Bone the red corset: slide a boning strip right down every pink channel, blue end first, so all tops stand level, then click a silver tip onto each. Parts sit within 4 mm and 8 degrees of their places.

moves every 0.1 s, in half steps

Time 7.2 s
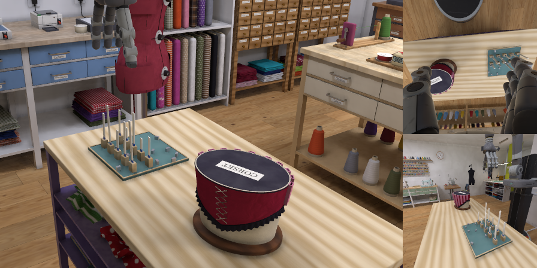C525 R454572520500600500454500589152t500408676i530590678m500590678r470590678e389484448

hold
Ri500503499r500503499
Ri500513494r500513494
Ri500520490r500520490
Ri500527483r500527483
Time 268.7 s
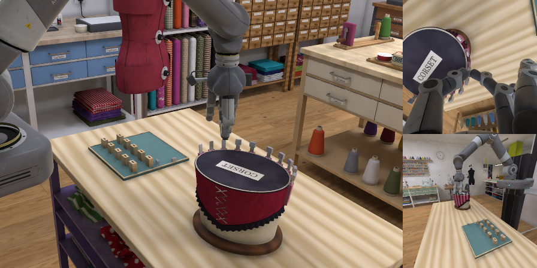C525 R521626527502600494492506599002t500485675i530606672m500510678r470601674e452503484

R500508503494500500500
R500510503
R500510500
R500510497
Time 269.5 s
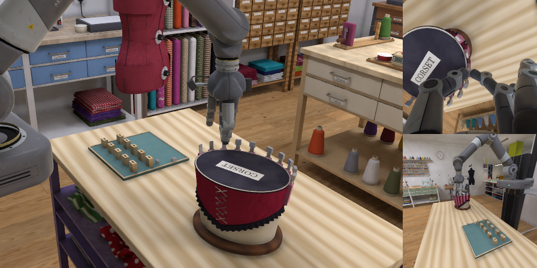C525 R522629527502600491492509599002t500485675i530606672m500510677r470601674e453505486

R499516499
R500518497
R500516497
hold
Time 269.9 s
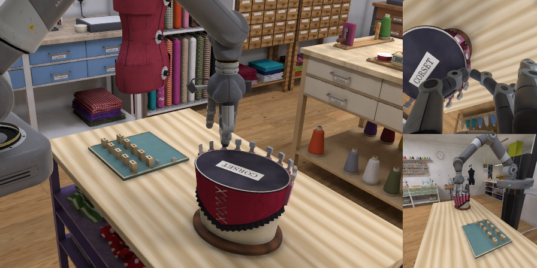C525 R522631527502600491492509599002t500485675i530606672m500510677r470601674e454505486

R501500501
R500500500
hold
hold
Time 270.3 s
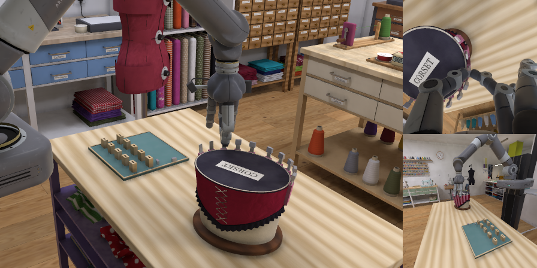C525 R522631527502600491492509599002t500485676i530606672m500510677r470601674e454505486

hold
hold
Rt500515494m500476488r500506497
Rt500507497i500501499m500488495r500503498
R499500499t500499500i500501500m500500501r500499500
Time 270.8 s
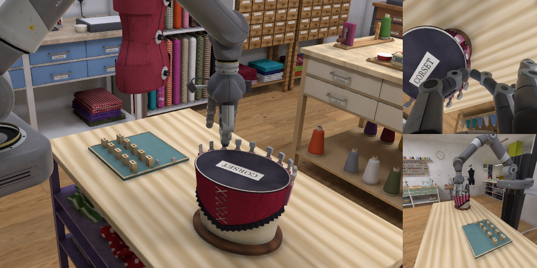C525 R522631527502600491492509599002t500484676i530606672m500510677r470604673e454505486

Rt500498500i500501500m500501500r500496503
R500498500t500498500m500503500r500499501
R501490501t500497500m500503499
R500476503t500491500i500506496m500510500r500507495
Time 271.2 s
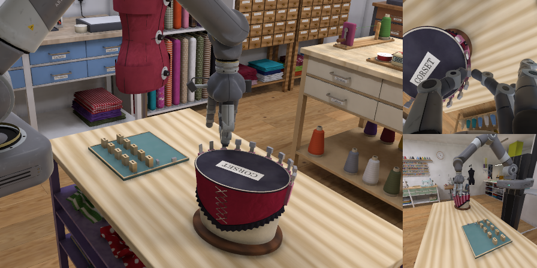C525 R521630527502600491492509599007t500482676i530606672m500513678r470602674e453505486

R499456501t500490500i500507495m500512500r500514490
R499438501t500493500i500513490r500512492
R499432501i500509493r500517487
R500434503i500508494r500512491
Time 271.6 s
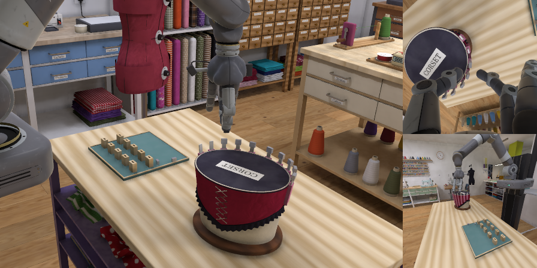C525 R521618527502600492492509599028t500473676i530613666m500524678r470615666e448501484

R501452501499502501500m500501500r500509492
R500470500i500505496r500505495
R500488500i500505496r500504496
R500496500i500505495
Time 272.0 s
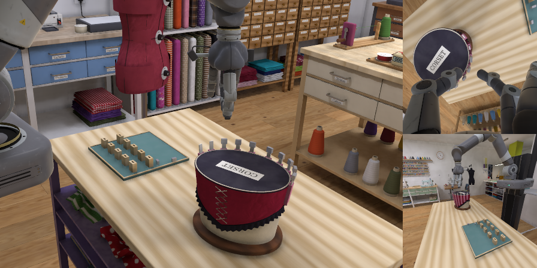C525 R521610527502600491493509599029t500473676i530620662m500525678r470620661e446499483

Ri500505495r500505496
Ri500505496r500505496
Rt500499500m500501500r500503497
Rt500490503i500504497m500510503
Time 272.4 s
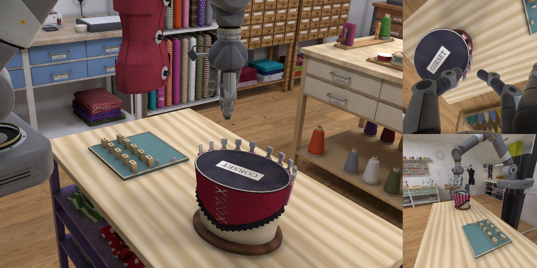C525 R521610527502600491493509599029t500473676i530622659m500525678r470624658e446499483

Rt500469507m500530506r500502498
Rt500449504m500545504r500504496
Rt500446497i500500499m500552497
Rt500463494m500537494
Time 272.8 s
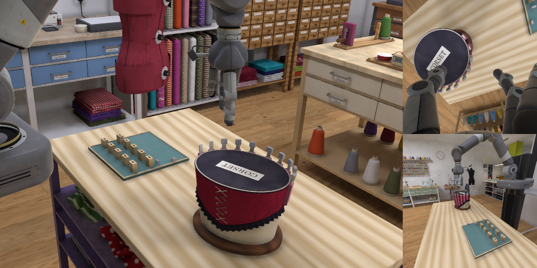C525 R521610527502600491493509599119t500428682i530623659m500570683r470622659e446499483

Ri500503497
Rt500489496i500503497
Ri500503497
Rt500501499i500504496m500497500r500503497
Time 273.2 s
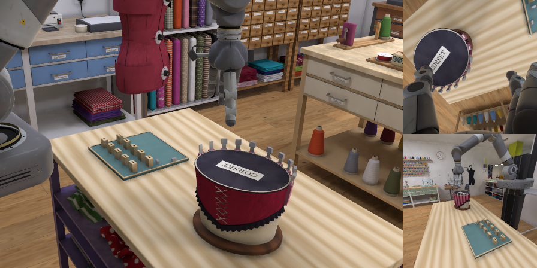C525 R521610527502600491493509599152t500409677i530621661m500590678r470622660e446499483

R496498507500498500500t500512500i500505496m500488500
R490498515500496500500r500503497
R478514535500492500500t500509499m500490499
R467534553503488500500t500508499m500490499
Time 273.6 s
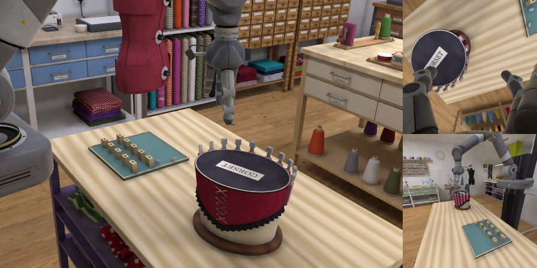C525 R519611531502600491490509599134t500420677i530624658m500577678r470621660e446499484

R460550562504484502500t500507499m500489499
R457558565504480502500t500507499m500488500
R457562565503482500500t500507499m500487500
R458562566503484500500t500507500m500487501
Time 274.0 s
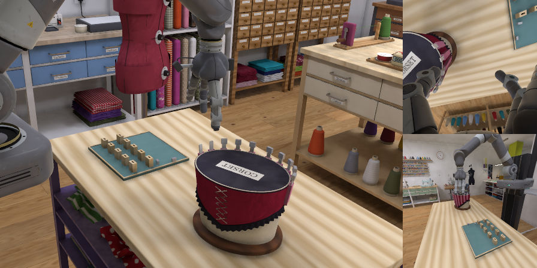C525 R510623546502600493477507597111t500428676i530625657m500562678r470621660e448503491

R458562566504484502500t500508500m500487500
R458562566504486502500t500509500m500488499
R458562566503486500500t500509500m500488493
R458562566503484500500t500510500m500488488
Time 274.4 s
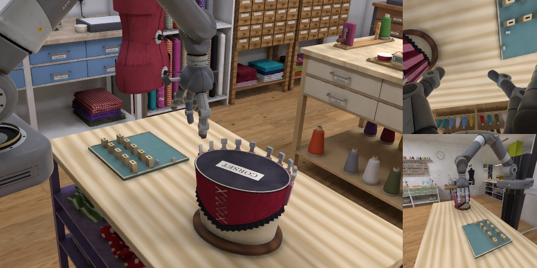C525 R501637561502600495466505594085t500437676i530625657m500546676r470621660e451510500

R457562565504484502500t500510500m500487484
R457562565504484502500t500510500m500489489
R457562565504482502500t500510498m500490494
R460564562504480502500t500512491m500491498
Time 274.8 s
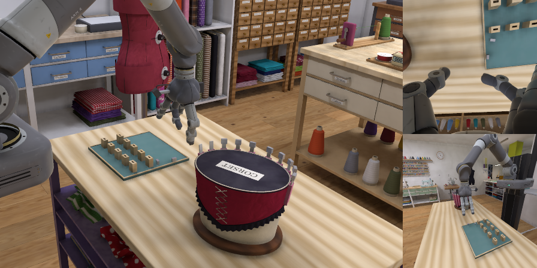C525 R491651575500600497454503589059t500448676i530625657m500531661r470621660e453519511

R466562554504484502500t500512487m500488499
R469558546503490500500t500512485m500495500
R481544529503494500500t500511489m500495500
R492528512t500509494m500496500
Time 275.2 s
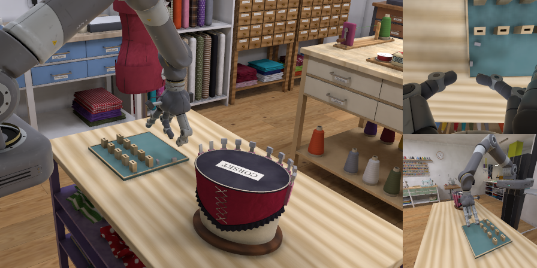C525 R485664585500600498446501584033t500465660i530625657m500522660r470621660e454529519

R500514503t500507498
Rt500505500m500498500
Rt500506501
Rt500506501
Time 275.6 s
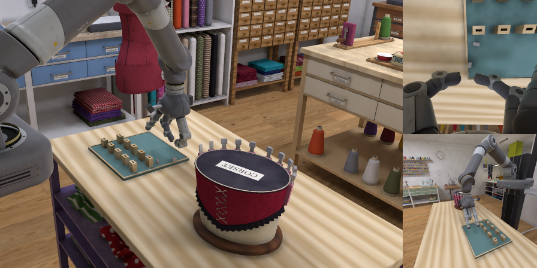C525 R485665586500600499446501584023t500472657i530625657m500518660r470621660e455530519

Rt500505500
Rt500505500
Rt500501499m500498499
Rt500502499i500497502m500494498r500502498
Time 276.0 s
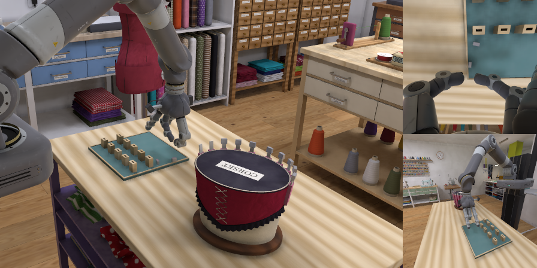C525 R485665586500600499446500584017t500477658i530625657m500518660r470621660e455530519

Rt500500499i500499500m500499500r500504496
Rt500503499i500498502m500497499r500502498
Rt500502501i500502498m500503502r500503497
Rm500503501
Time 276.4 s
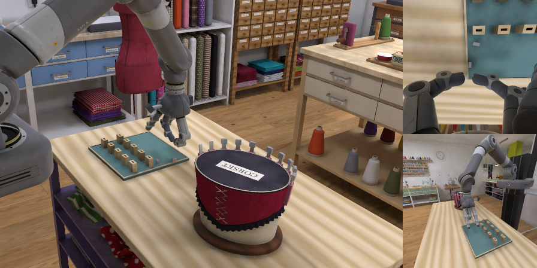C525 R485665586500600499446500584013t500479657i530624657m500515659r470619662e455530519

Rr500503497
Rr500506495
Ri500503497
R500508500i500503497r500505496
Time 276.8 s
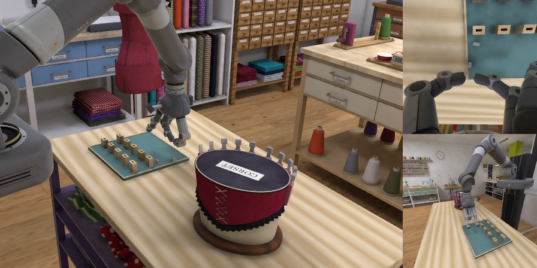C525 R485665586500600499446500584015t500480658i530619662m500518660r470622660e455530519

R500520500500502500500i500503497r500503497
R501534501i500506494
R500544503500502500500
R501546501
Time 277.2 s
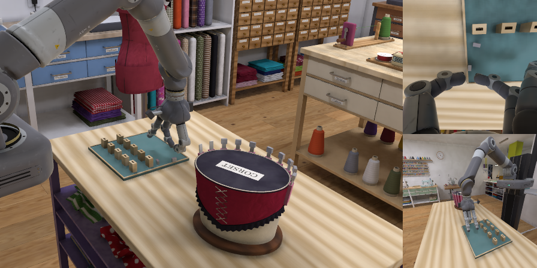C525 R485672586500600499447501585015t500480658i530618663m500518660r470624657e456535522

R500544500
R500534500
R500526500
R500518500
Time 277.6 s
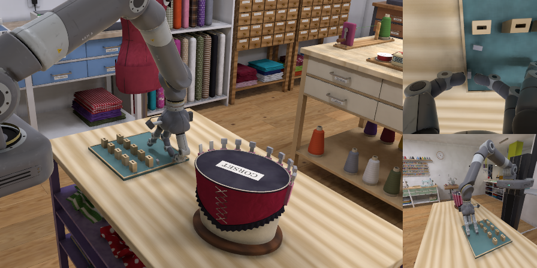C525 R485680586500600499447501585015t500480658i530619662m500518660r470625657e457540524

R500514500
R500506500
hold
hold
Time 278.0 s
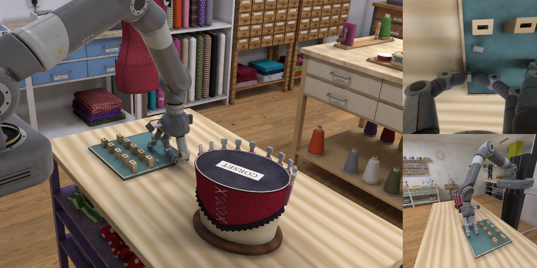C525 R485682586500600499447501585015t500480658i530619662m500518660r470625657e458541524

Rt500503500m500497500
Rt500505500m500495500
Rt500505500m500495500
Rt500504500m500495500
Rt500504500m500495500
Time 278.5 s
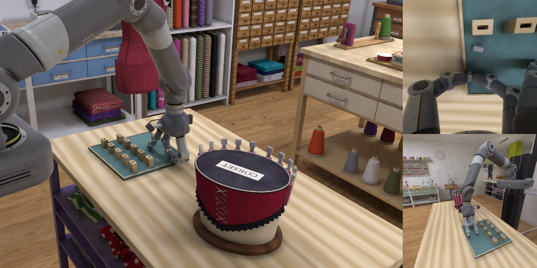C525 R485682586500600499447501585006t500484658i530619662m500513660r470625657e458541524

Rt500502498i500505496m500495497r500498502
Rt500505496i500502499m500489493r500493506
R500502500t500509493i500497502m500484489r500493506
R500500500i500492506m500485491r500492506
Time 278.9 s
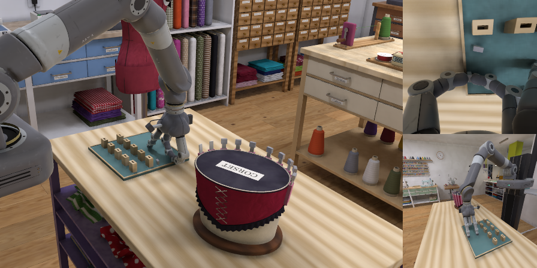C525 R485682586500600499447501585003t500485657i530619662m500511659r470619661e458541524

R500488500t500509495i500492506m500484491r500492506
R501474499i500492506r500492506
R500452500i500492505r500492505
R500432497i500492505m500485492r500492505
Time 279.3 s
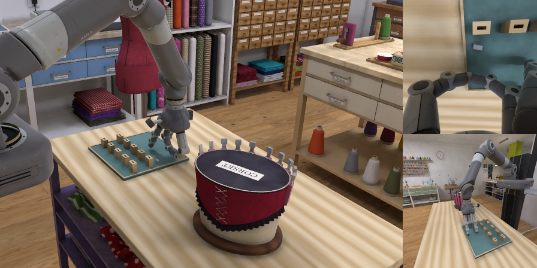C525 R485676586500600499447500585002t500486657i530610669m500511659r470610668e457537523

R511424476500502500500i500493504r500492505
R523428448499504499500i500493504r500492505
R534434430497506500500i500494503r500492504
R535440423497506500500
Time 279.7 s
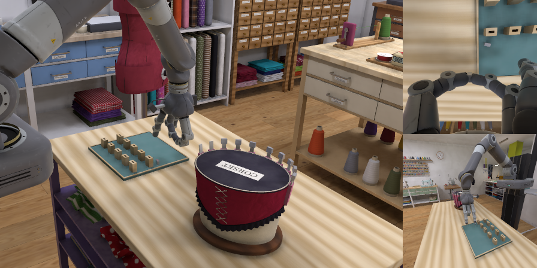C525 R489660577501600499449501586002t500486657i530601674m500511659r470600674e455524513

R535444421496506498500i500496502
R537444419496506498500i500496502r500496501
R538446418
R538448418497504500500
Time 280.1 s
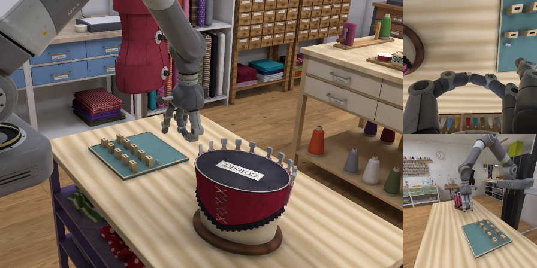C525 R497648559502600498453503588002t500486657i530597676m500511659r470595676e454512500

R537446419496506498500
R535446421496506498500
R537448419496506498500
R538450418496506498500
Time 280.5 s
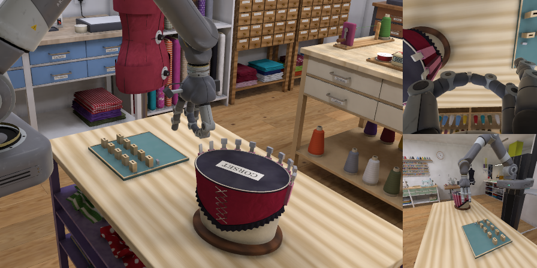C525 R504638543503600496456505590002t500486657i530596676m500511659r470594676e450504489

R537456422497506500500
R534464430497504500500
R523484448497504500500
R512502472
